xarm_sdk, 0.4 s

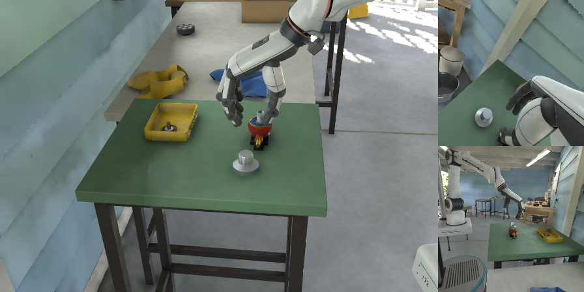R 446 -392 967, 1 -2 -100, 96 -28 2, 42, tips 21 35 176, 30 98 178, 6 98 178, -18 99 172, -39 102 155. Camera 602 472 1458, -8 -84 -54, -99 12 -4
arm.set_servo_cartesian([446.4, -391.8, 967.4, 179.1, 1.0, 73.9])
arm.set_gripper_position(261)
arm.move_thumb(21.3, 34.8, 176.4)
arm.move_index(30.1, 97.8, 178.2)
arm.move_middle(5.6, 98.2, 178.0)
arm.move_ring(-17.9, 99.2, 172.4)
arm.move_little(-39.5, 102.0, 155.3)

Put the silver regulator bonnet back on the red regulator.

arm.set_servo_cartesian([467.2, -352.3, 941.3, 180.0, -0.3, 94.0])
arm.set_gripper_position(264)
arm.move_thumb(20.8, 34.4, 176.4)
arm.move_index(30.0, 97.8, 178.2)
arm.move_middle(5.7, 98.1, 177.9)
arm.move_ring(-17.9, 99.3, 172.4)
arm.move_little(-39.5, 102.2, 155.3)
